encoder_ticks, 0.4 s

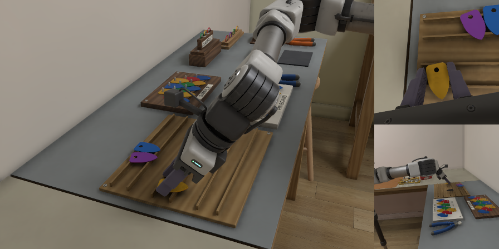R joints 19 96 -96 106 -124 79 88, 782 281 831, 60 5 -80, 8 -100 0, 34. Torso joints 541. Camera 598 741 1230, 26 -83 -50, -96 -28 -4
2265,3137,954,3255,639,2951,3051,34,541

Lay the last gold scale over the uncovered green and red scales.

2270,3143,963,3259,648,2955,3046,30,541
